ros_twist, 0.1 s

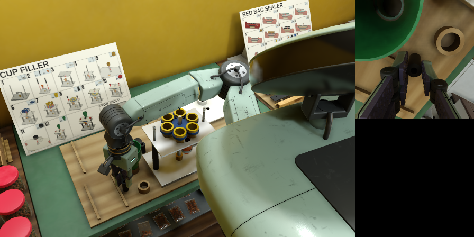R 525 249 60, 0 0 -100, -80 -61 0, 17. Base. Camera -91 338 864, 68 -29 -67, -38 -93 2

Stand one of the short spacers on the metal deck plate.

twist: {linear: {x: 0.001, y: -0.014, z: 0.179}, angular: {x: 0.00, y: 0.00, z: 0.00}}
gripper: {position: 0.000}
cmd_vel: {linear: {x: 0.000, y: 0.000}, angular: {z: 0.00}}
